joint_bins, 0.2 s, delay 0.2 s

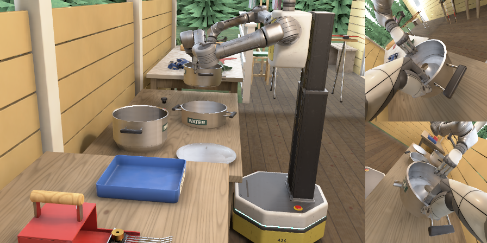R joints 29 96 -41 122 118 -48 -51, 470 -393 216, 0 0 -100, 28 96 0, 0, tips 18 46 133, 22 60 135, 6 61 136, -11 64 131. L joints 68 19 -59 96 85 -69 -25, 542 -160 215, 0 0 -100, 29 96 0, 0, tips 18 -45 134, 26 -59 136, 7 -60 135, -12 -63 131. Torso joints 724. Base. Camera 359 2129 660, 11 -94 -32, -99 -12 2

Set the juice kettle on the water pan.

129 128 128 130 126 128 130 0 127 128 128 128 128 128 128 128 128 128 128 128 127 129 128 130 128 128 128 0 128 128 128 128 128 128 128 128 128 128 128 128 128 126 132 131
